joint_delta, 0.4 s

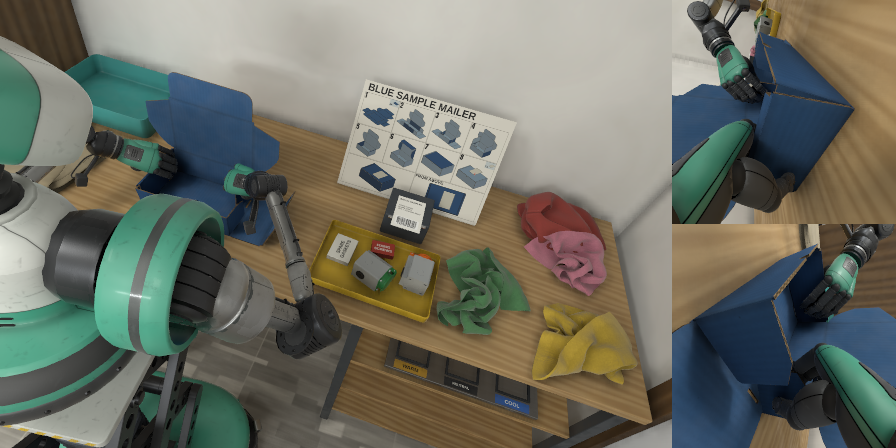R joints 22 36 -27 105 53 -50 -69, 541 -134 41, 61 -6 -79, 12 99 1, 0, tips 15 40 124, 21 55 126, 4 52 125, -12 50 121, -27 50 109. L joints 25 22 -18 91 67 -64 -97, 553 98 33, 57 -18 -80, 14 98 -12, 4, tips 15 -40 121, 20 -58 123, 4 -59 124, -12 -61 121, -28 -63 109. Torso joints 255. Base. Camera -229 -397 854, 67 1 -75, 17 -98 14

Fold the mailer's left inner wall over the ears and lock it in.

R505496496489504500494500t501512496i500493497m500497499r500501500l500500500 L501493492478496512484496t505472485i499515494m501510497r500503499l500502499 B500500500
